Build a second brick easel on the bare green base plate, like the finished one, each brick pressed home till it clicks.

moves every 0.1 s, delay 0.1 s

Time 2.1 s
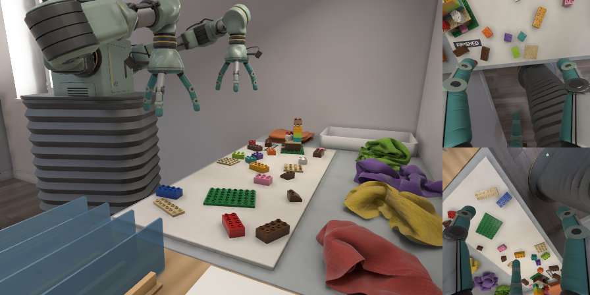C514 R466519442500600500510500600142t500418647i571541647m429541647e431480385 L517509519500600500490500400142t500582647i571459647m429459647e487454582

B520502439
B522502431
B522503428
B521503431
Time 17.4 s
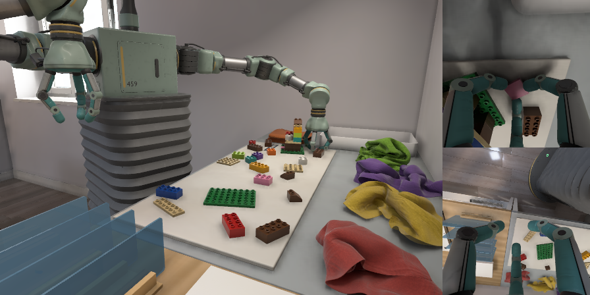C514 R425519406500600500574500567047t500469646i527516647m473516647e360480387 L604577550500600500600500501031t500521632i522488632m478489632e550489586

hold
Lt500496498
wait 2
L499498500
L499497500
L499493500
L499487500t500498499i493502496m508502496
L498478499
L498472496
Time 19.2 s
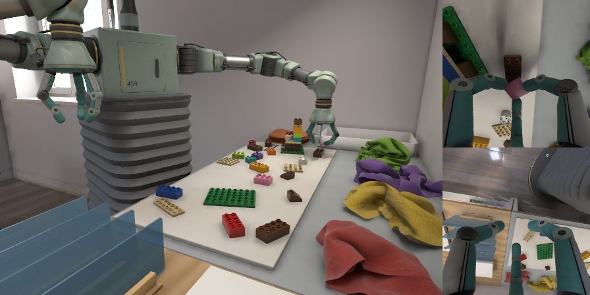C514 R425519406500600500574500567047t500469646i527516647m473516647e360480387 L598565520501600500600499498031t500521632i522489632m478488632e555486572

L478496441
L475497441499502500500i491502496e508498458
L473498442
L471498444499502500500t500497499
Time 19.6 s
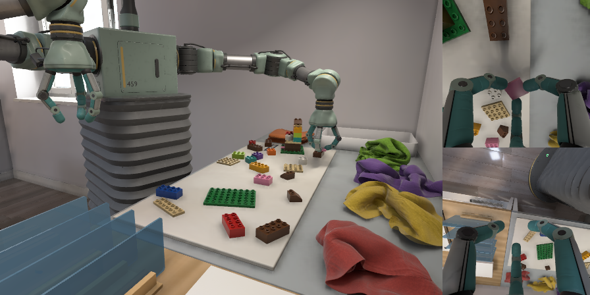C514 R425519406500600500574500567047t500469646i527516647m473516647e360480387 L590564498501600500600499496031t500521632i522489632m478488632e558486558

L467498446500502500500i490502495m510503495
L465499448
L462499449500502500500i490503495
L460500451
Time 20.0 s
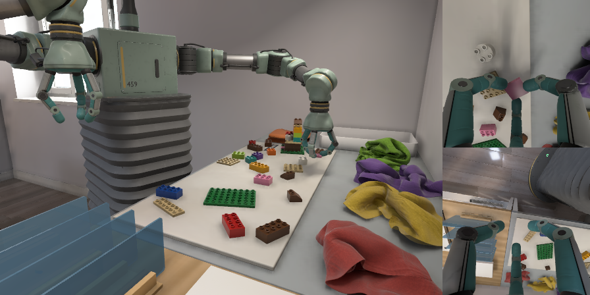C514 R425519406500600500574500567047t500469646i527516647m473516647e360480387 L578564478501600500600499494031t500521632i522488632m478488632e558486544

L458501453499502500500
L455502455i489503495m511503495
L453502458500502500500
L451503460500502500500m511503494
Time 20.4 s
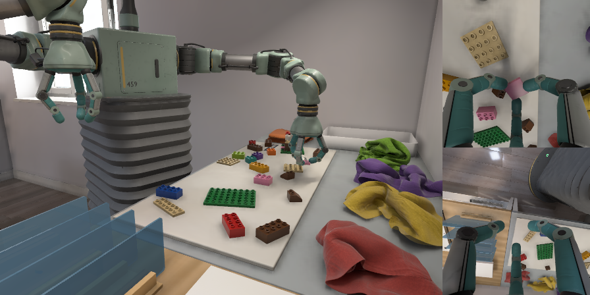C514 R425519406500600500574500567047t500469646i527516647m473516647e360480387 L563565461501600500600499491031t500521632i522488632m478488632e557488530

L449503463i489503494
L448504465499501500500
L446504468499502500500
L445505470
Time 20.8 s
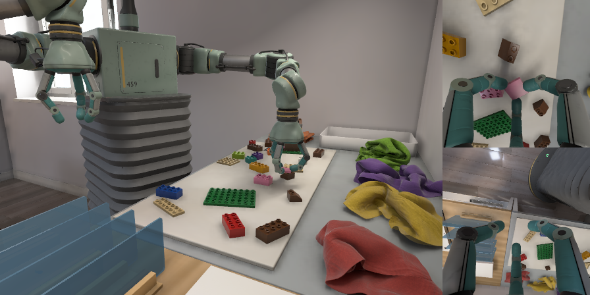C514 R425519406500600500574500567047t500469646i527516647m473516647e360480387 L544567448501600499599499489031t500521632i522488632m478488632e553490516

L444506472500502501500
L444506474
L448506478500501500500
L452505482500501500500
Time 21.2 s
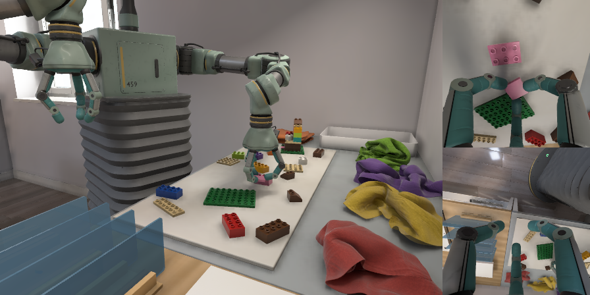C514 R425519405500600500574500567047t500469646i527516647m473516647e360480387 L524569438500600500599500488031t500521632i522488632m478488632e546493503

L460504487
L468504491
L478503495499501500500
L486503497
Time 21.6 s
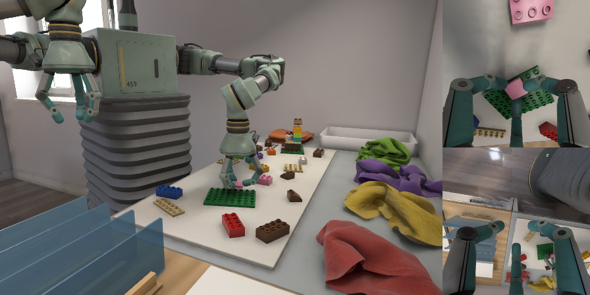C514 R425519405500600500574500567047t500469646i527516647m473516647e360480387 L511571433500600500599499487031t500521632i522488632m478488632e541495495

hold
hold
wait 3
L501499502
L502499503
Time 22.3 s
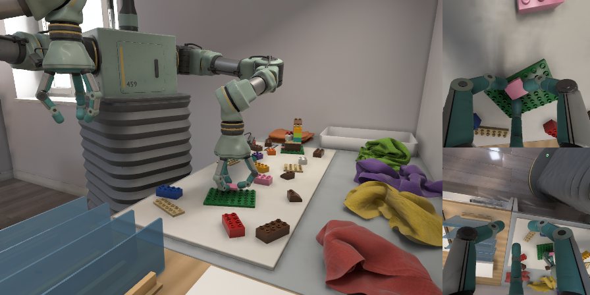C514 R425519406500600500574500567047t500469646i527516647m473516647e360480387 L510572433501600499599499486031t500521632i522488632m478488632e540496494

hold
hold
Li488502494
L500499501
hold
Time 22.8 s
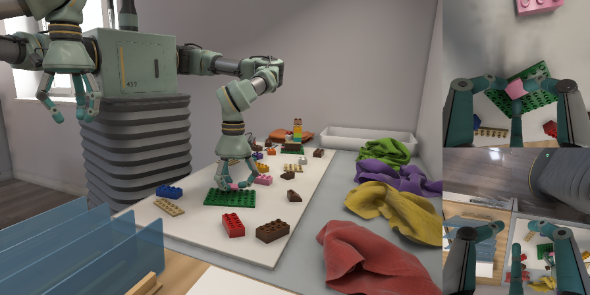C514 R425519406500600500574500567047t500469646i527516647m473516647e360480387 L510572433501600499599499486031t500521632i522488632m478488632e541496495

Lt500498499m512503494
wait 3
L499500502501500500500
L498502502501500501500
hold
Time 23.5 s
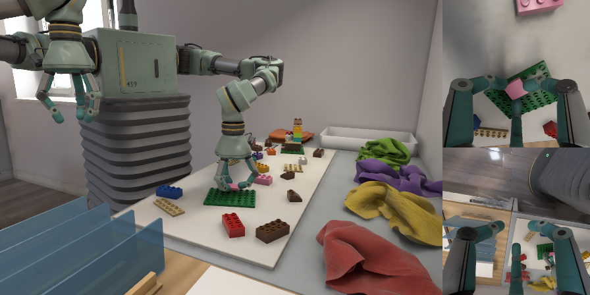C514 R425519406500600500574500567047t500469646i527516647m473516647e360480387 L510573433500600500599500486031t500521632i522488632m478488632e540496494

L499501501
L500500501
hold
L500501501
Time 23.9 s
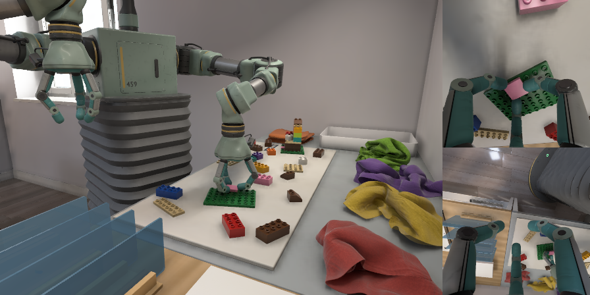C514 R425519405500600500574500567047t500469646i527516647m473516647e360480387 L510573433500600500599500486031t500521632i522488632m478488632e540497494

L500502501
L500503501t500498500
L500502502
hold
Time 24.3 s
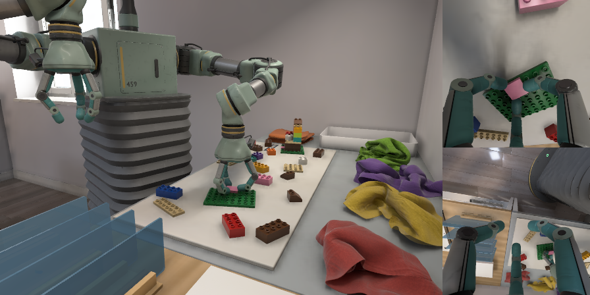C514 R425519406500600500574500567047t500469646i527516647m473516647e360480387 L510574433500600500599500486031t500521632i522488632m478488632e540497494

hold
L500500502t500499500i494501497m506501497
L500499502t500500499i499500500m501500500
Lt500502500i501499500m499499500
L500498502t500503500i503498500m497498500
L500496502t500504501
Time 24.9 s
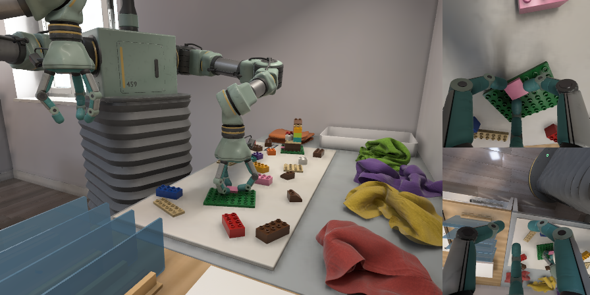C514 R425519405500600500574500567047t500469646i527516647m473516647e360480387 L510574433500600500599500486034t500522632i523487633m477487632e540497494

L500493501
L500490501t500503500m500499500
L500490501t500503500i499500500m501500500
L500492501i499500500
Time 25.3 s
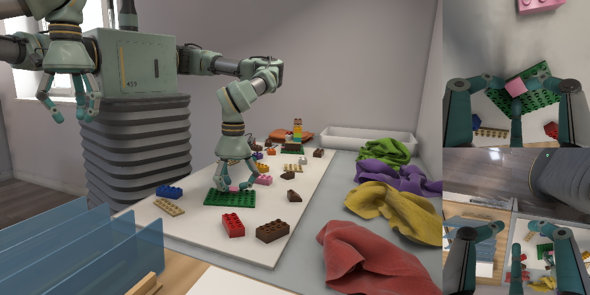C514 R425519406500600500574500567047t500469646i527516647m473516647e360480387 L510572433500600500599500486039t500526632i525486633m475486632e541496495

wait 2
Lt500501500
hold
Lt500496500i496502500m503502500
Lt500488500i490506500m510506500
